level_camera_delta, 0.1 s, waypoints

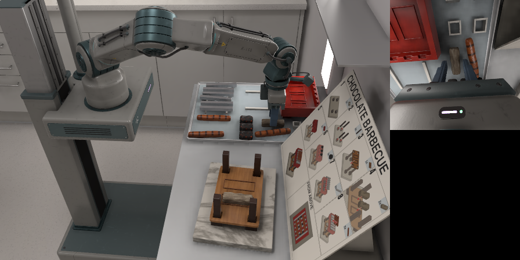R 205 723 924, 0 100 1, -11 0 -99, 36. Base. Camera 1637, -3 63 77, 100 5 0

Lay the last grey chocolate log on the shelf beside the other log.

R500511500 B500500500
